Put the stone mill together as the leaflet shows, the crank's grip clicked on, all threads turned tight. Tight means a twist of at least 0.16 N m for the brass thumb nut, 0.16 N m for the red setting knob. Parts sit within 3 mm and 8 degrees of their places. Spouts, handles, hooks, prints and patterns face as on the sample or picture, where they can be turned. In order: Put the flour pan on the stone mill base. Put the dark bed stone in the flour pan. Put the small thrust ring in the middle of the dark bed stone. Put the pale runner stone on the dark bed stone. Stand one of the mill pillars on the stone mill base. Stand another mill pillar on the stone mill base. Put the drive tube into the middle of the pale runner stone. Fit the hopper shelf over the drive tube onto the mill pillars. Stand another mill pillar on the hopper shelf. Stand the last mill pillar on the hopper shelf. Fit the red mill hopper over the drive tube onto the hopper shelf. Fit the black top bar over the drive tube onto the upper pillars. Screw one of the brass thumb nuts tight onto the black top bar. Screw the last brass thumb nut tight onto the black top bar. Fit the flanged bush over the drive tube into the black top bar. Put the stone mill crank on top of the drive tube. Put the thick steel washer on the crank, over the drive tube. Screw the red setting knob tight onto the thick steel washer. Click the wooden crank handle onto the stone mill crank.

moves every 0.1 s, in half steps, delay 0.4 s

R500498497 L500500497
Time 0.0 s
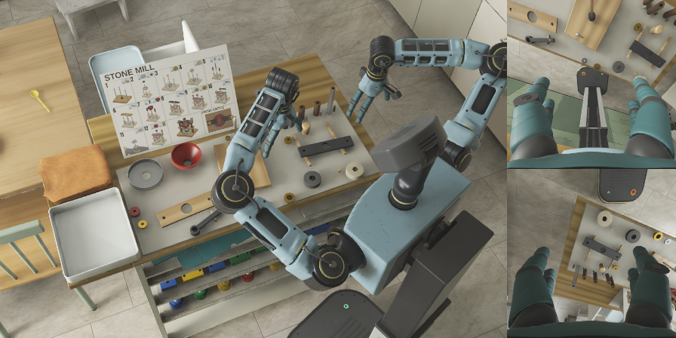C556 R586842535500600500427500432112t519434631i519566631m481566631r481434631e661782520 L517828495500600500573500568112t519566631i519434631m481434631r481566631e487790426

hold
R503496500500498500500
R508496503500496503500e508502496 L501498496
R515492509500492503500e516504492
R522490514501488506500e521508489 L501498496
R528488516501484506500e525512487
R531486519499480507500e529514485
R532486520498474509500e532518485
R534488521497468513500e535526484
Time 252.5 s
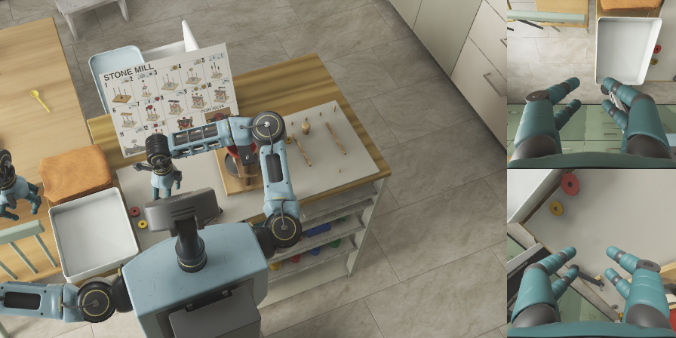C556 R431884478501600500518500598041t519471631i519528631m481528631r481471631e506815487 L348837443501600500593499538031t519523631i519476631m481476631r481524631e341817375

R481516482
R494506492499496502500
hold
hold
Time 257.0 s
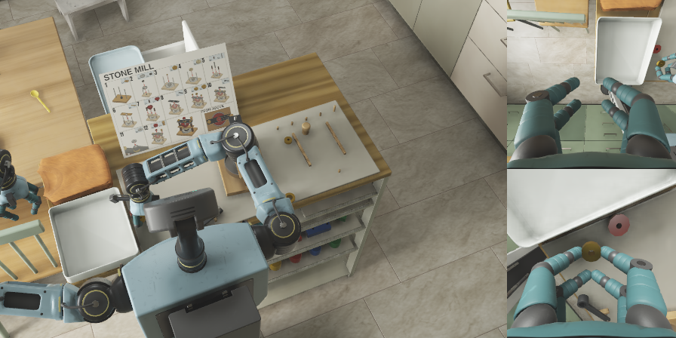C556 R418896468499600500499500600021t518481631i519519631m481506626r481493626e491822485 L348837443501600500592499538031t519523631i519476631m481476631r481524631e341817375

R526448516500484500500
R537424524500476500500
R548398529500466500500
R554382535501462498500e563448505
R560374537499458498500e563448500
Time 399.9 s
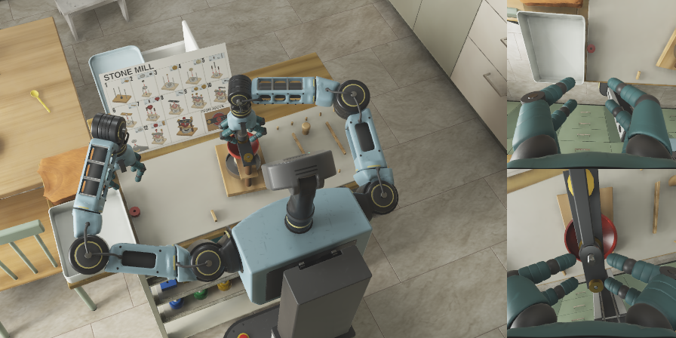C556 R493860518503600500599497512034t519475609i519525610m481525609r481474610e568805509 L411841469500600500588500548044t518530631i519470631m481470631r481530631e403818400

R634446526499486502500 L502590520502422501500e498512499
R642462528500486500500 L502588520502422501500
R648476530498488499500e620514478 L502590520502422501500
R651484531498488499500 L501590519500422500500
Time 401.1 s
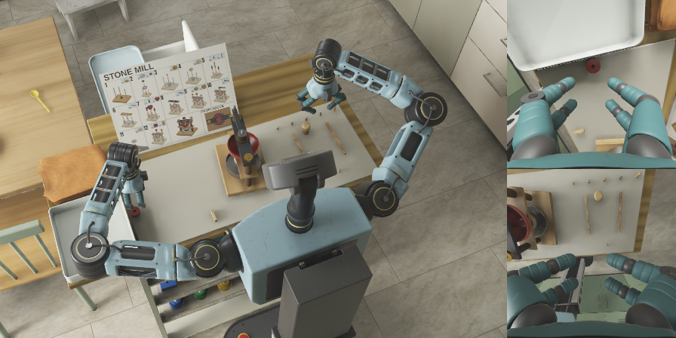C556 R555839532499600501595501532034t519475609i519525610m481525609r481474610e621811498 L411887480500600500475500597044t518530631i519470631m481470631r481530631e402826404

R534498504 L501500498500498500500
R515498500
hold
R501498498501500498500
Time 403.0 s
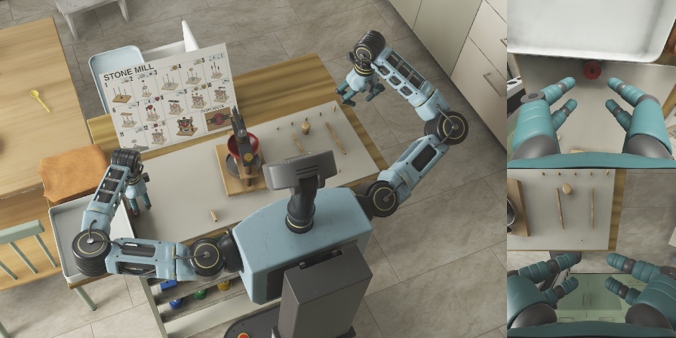C556 R577838536500600500592500538034t519475609i519525610m481525609r481474610e630817492 L411893481500600500457500590044t518530631i519470631m481470631r481530631e402827405

R501498498 L499540498
L501530498
L501520498e502498509
L501510498
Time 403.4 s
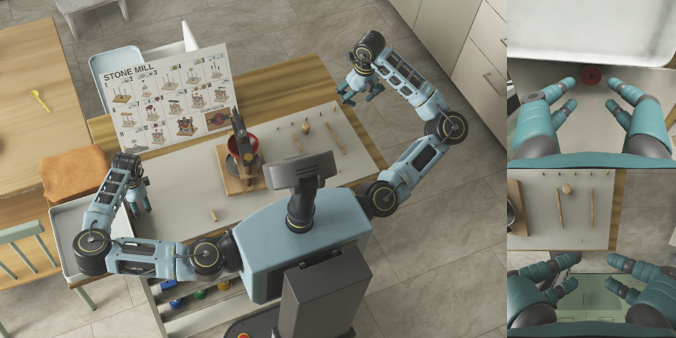C556 R577838536500600500592500538034t519475609i519525610m481525609r481474610e630817492 L410900481500600500457500590044t518530631i519470631m481470631r481530631e402829406

L501504498
hold
hold
Lt500494500i500506500m500506500r500494500
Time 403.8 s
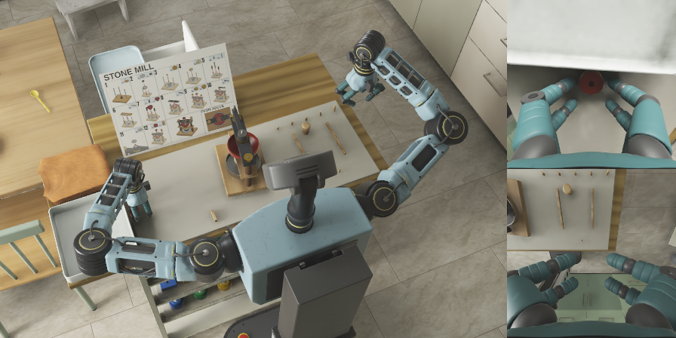C556 R577838536500600500592500538034t519475609i519525610m481525609r481474610e630817492 L410905481500600500457500590044t518530631i519470631m481470631r481530631e402829408

Lt500488500i500512500m500512500r500488500
Lt500488500i500512500m500512500r500488500
Lt500497499i500504499m500504499r500496499
Lt500495498i500509497m500507498r500493498
Lt500491496i500516494m500511495r500489495
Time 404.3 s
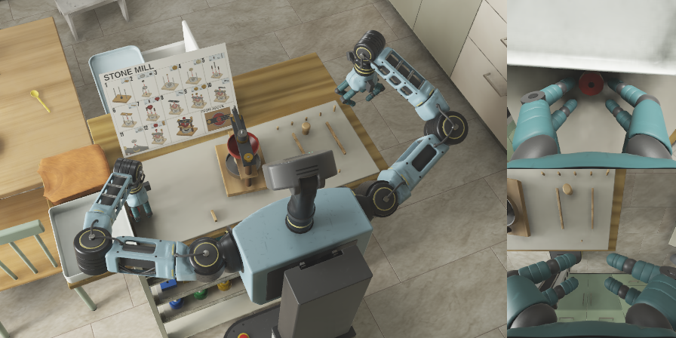C556 R577838536500600500592500538034t519475609i519525610m481525609r481474610e630817492 L410905481500600500457500590042t518529631i519471631m481471631r481529631e402829408

Lt500490496i500517494m500513495r500487495
L501496498t500488496i500518494m500511496r500489496
L501492498t500489497r500494498
L501482498m500502500
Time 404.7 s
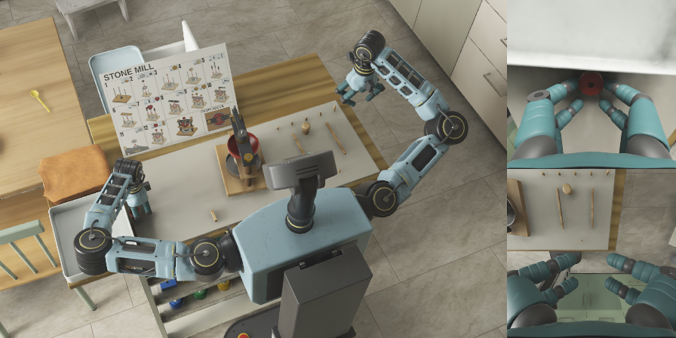C556 R577838536500600500592500538034t519475609i519525610m481525609r481474610e630817492 L410905481500600500457500590027t518521631i519478631m481482630r481518630e402829408

L501472498r500499500
L501460498
L501454498
L501460498
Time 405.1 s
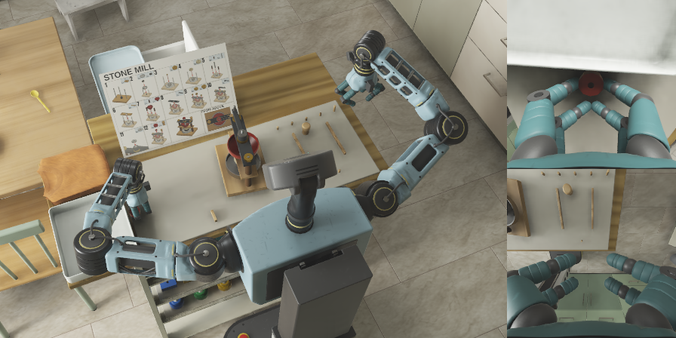C556 R577838536500600500592500538034t519475609i519525610m481525609r481474610e630817492 L410905481500600500457500590026t518520630i519478631m481493626r481507626e402829407

L501468498
hold
hold
hold
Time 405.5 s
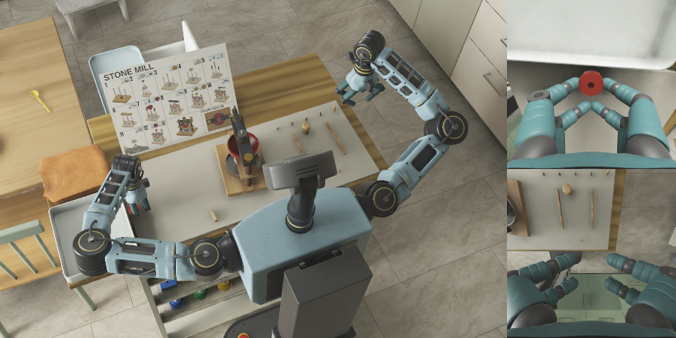C556 R577838536500600500592500538034t519475609i519525610m481525609r481474610e630817492 L410898481500600500457500590026t518520630i519478631m481493626r481507626e402828406

hold
L505488504500496500500
L510474509500488500500
L519450520500474500500
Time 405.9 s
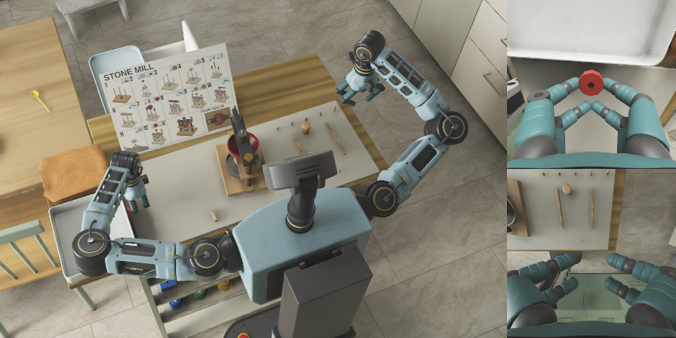C556 R577838536500600500592500538034t519475609i519525610m481525609r481474610e630817492 L410895481500600500457500590026t518520630i519478631m481493626r481507626e402828406

L526426531500462500500
L535404542500450500500
L542388548500442500500e513456554
L545380551500436500500e519448562
Re501492498 L546376554500434500500e525444564
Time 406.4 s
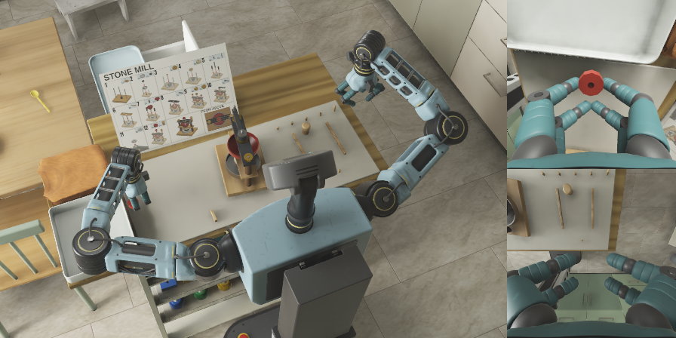C556 R577838536500600500592500538034t519475609i519525610m481525609r481474610e630817492 L411892483500600500451500587026t518520630i519478631m481493626r481507626e402827407

L546378554500434500500e530444566
L545378553500436500500
L540388548500440500500
L536400540500448500500
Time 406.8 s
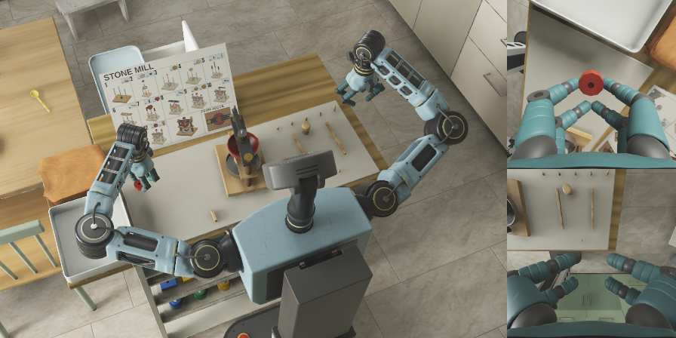C556 R577838537500600500592500538034t519475609i519525610m481525609r481474610e630816492 L419871492500600500422500563026t518520630i519478631m481493626r481507626e405818418

L529426530500460500500
L520450518500474500500
L510474509500486500500
hold
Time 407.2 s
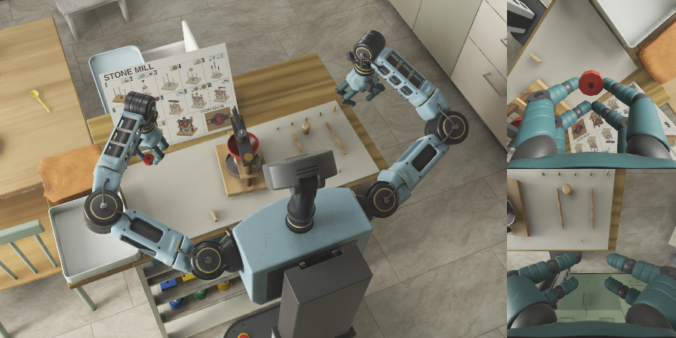C556 R577838537500600500592500538034t519475609i519525610m481525609r481474610e630816492 L425853500500600500406500534026t518520630i519478631m481493626r481507626e410810426

hold
hold
hold
hold
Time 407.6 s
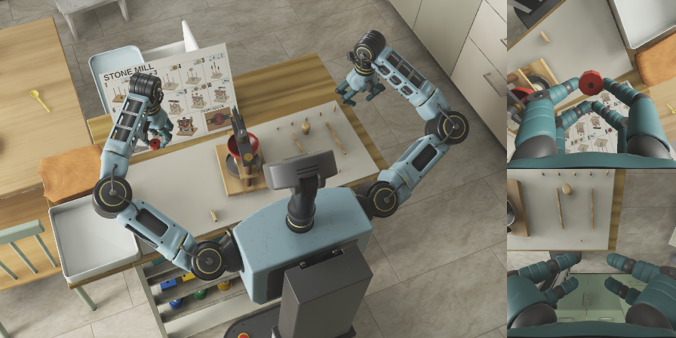C556 R577838537500600500592500538034t519475609i519525610m481525609r481474610e630816492 L429843505500600499401500515026t518520630i519478631m481493626r481507626e414805432

L499500496
hold
L497500497
L499500498
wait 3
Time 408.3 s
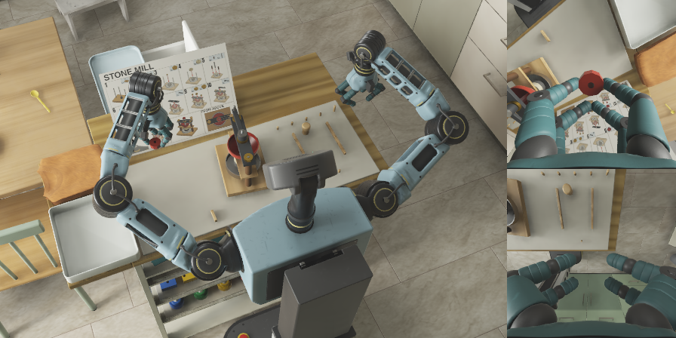C556 R577838537500600500592500538034t519475609i519525610m481525609r481474610e630816492 L429843505500600499401500515026t518520630i519478631m481493626r481507626e414805432

B500497500
B500490500
B500479500
B500467500
B500457500
B500449500
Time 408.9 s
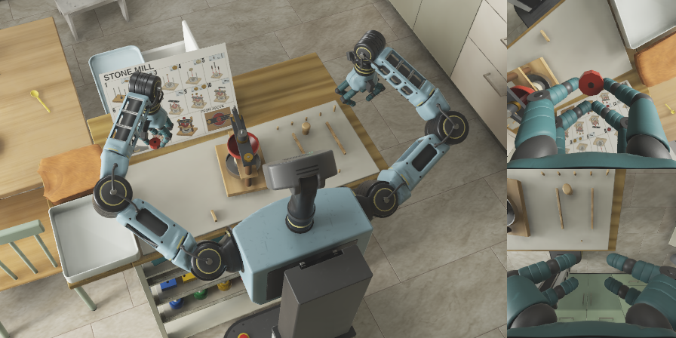C556 R577838537500600500592500538034t519475609i519525610m481525609r481474610e631816492 L429843505500600500401500515026t518520630i519478631m481493626r481507626e416806432

B500443500
B500439500
B500438500
B501438500
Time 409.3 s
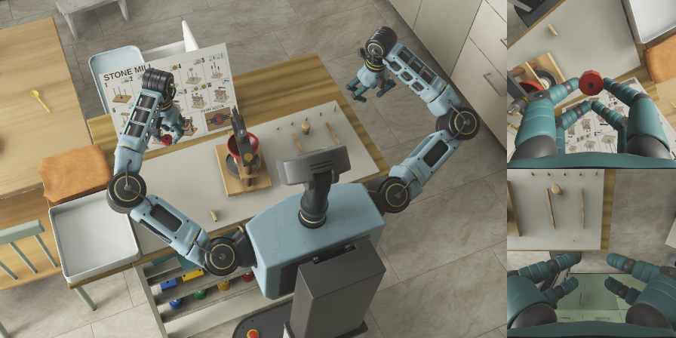C556 R591838542500600500592500538034t519475609i519525610m481525609r481474610e647816498 L443843510500600500401500515026t518520630i519478631m481493626r481507626e431805439

B501441500
B500446500
B500454500
B500463500
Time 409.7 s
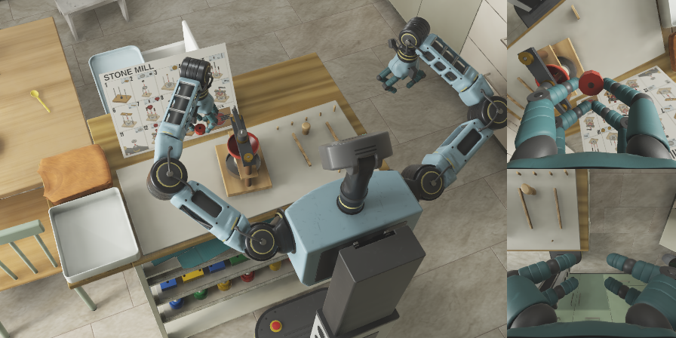C556 R615838552500600500592500538034t519475609i519525610m481525609r481474610e671816508 L467843520500600499401500515026t518520630i519478631m481493626r481507626e455806449

L492500493502500499500 B500473500
B500484500
hold
hold
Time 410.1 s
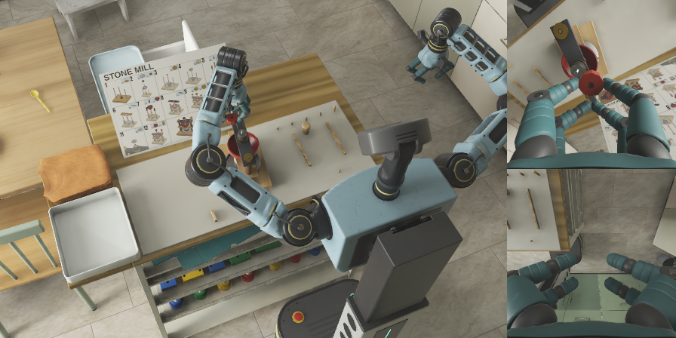C556 R636838561499600500592501538034t519475609i519525610m481525609r481474610e690816516 L488842529499600499401499515026t518520630i519478631m481493626r481507626e474806456

hold
hold
hold
L504502499
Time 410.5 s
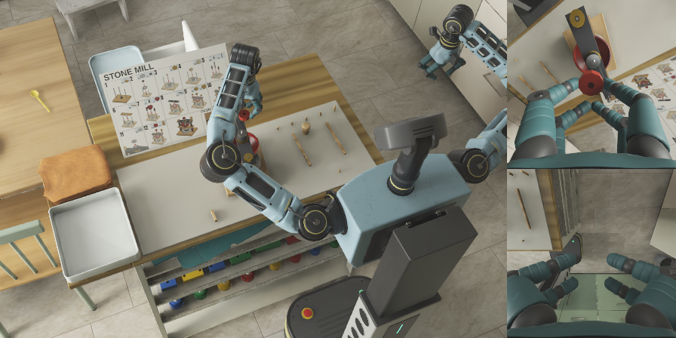C556 R641838562500600500592500538034t519475609i519525610m481525609r481474610e693816518 L493843531500600500401500515026t518520630i519478631m481493626r481507626e477806457

L502508499
L501516496
L501518496
L503518497
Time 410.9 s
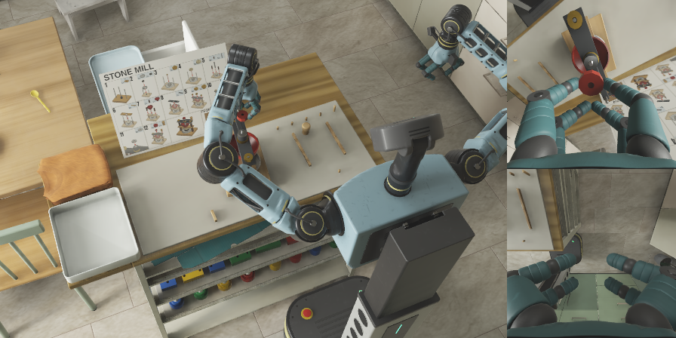C556 R640838562500600500592500538034t519475609i519525610m481525609r481474610e693816517 L492843531500600500401500515026t518520630i519478631m481493626r481507626e477806457

L503514497
L502508499
hold
hold
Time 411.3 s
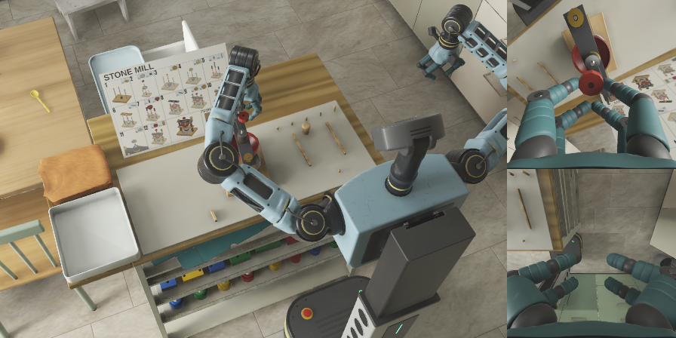C556 R640838562500600500592500538034t519475609i519525610m481525609r481474610e693816517 L493845531500600500401500515026t518520630i519478631m481493626r481507626e477807457

hold
hold
hold
hold
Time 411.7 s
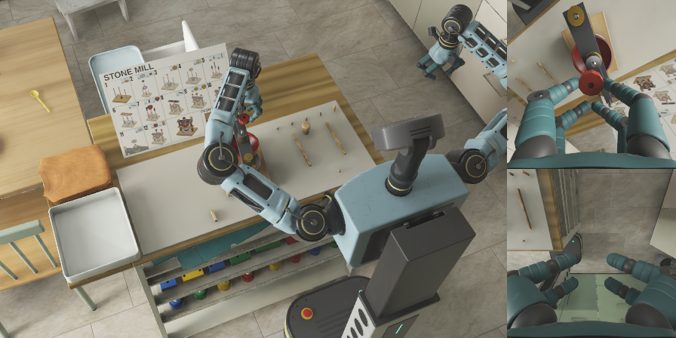C556 R640838562500600500592500538034t519475609i519525610m481525609r481474610e693816517 L493847531500600500401500515026t518520630i519478631m481493626r481507626e477807457

L500502494
L497508489
L494516484
L492522479
L493524481
L494526484
L497524489
L498522493
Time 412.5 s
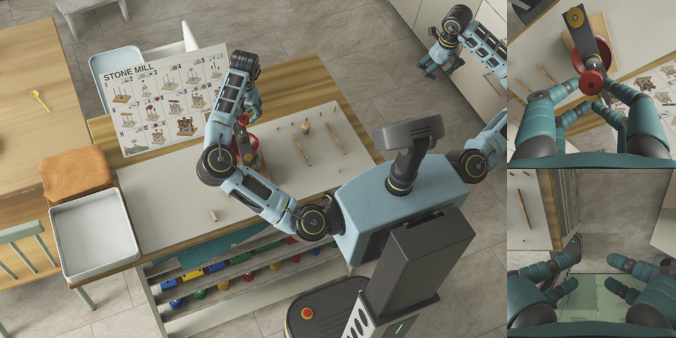C556 R640838562500600500592500538034t519475609i519525610m481525609r481474610e693816517 L493848530500600500401500515026t518520630i519478631m481493626r481507626e476808456

L499518496
L501514498
L501508498
L499506498
